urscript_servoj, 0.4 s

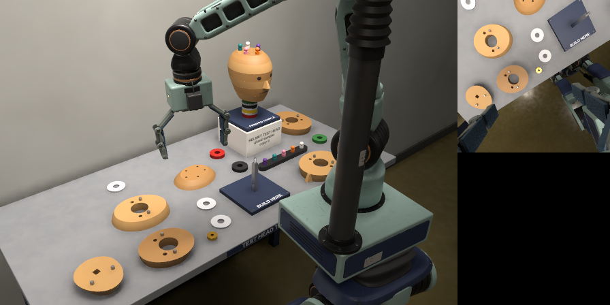R joints -31 5 20 113 -2 64 61, 276 292 296, -2 -3 -100, -15 -99 3, 138. Torso joints 341. Base. Camera -606 688 851, 76 -42 -50, -49 -87 -1
servoj([-0.5493, 0.0945, 0.3460, 1.9740, -0.0427, 1.1117, 1.0692])
rq_move(0)
set_torso([0.341])
set_base([0.000, 0.000, 0.0000])

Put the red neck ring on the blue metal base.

servoj([-0.5488, 0.0927, 0.3458, 1.9755, -0.0420, 1.1110, 1.0681])
set_base([0.034, 0.050, -0.0015])
